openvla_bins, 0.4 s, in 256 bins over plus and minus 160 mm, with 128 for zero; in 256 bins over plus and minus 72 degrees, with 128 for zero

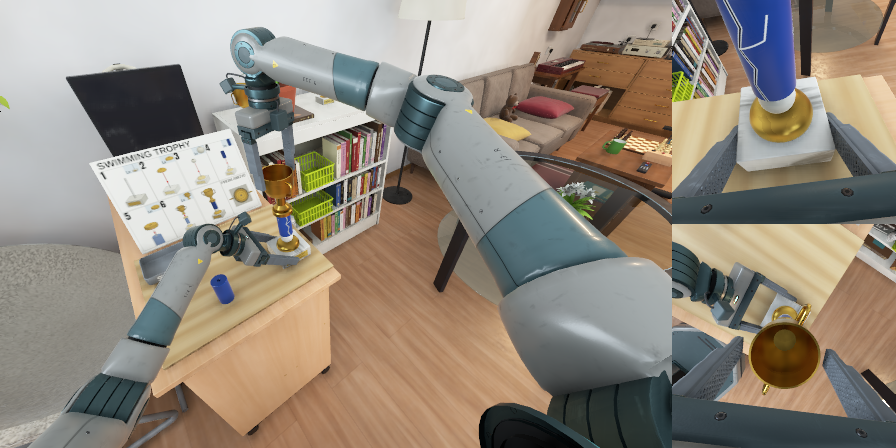R -150 -123 653, -1 76 65, 51 -56 65, 102. L -160 82 823, 60 17 78, 62 52 -59, 100. Camera 636, 0 -75 -66

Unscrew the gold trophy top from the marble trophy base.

128 121 121 128 136 135 204 128 128 128 128 128 128 178
